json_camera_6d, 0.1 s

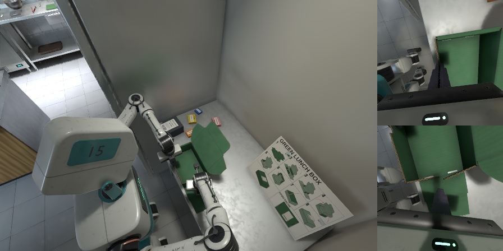R 50 373 1030, -2 50 86, 100 -3 4, 0. L -92 239 1110, 9 60 80, 91 -38 18, 2. Base. Camera 1066, -4 -62 -78
{"right": {"position": [0.050, 0.373, 1.030], "rotation": [-0.044, -0.864, 0.501, 0.999, -0.028, 0.040], "gripper": 0.000}, "left": {"position": [-0.092, 0.239, 1.110], "rotation": [-0.411, -0.706, 0.577, 0.907, -0.378, 0.184], "gripper": 0.002}, "base": [0.000, 0.000, 0.000]}

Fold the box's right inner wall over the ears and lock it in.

{"right": {"position": [0.077, 0.400, 1.003], "rotation": [0.345, -0.790, 0.507, 0.939, 0.294, -0.181], "gripper": 0.000}, "left": {"position": [-0.091, 0.246, 1.119], "rotation": [-0.419, -0.703, 0.574, 0.905, -0.372, 0.205], "gripper": 0.000}, "base": [0.000, 0.000, 0.000]}
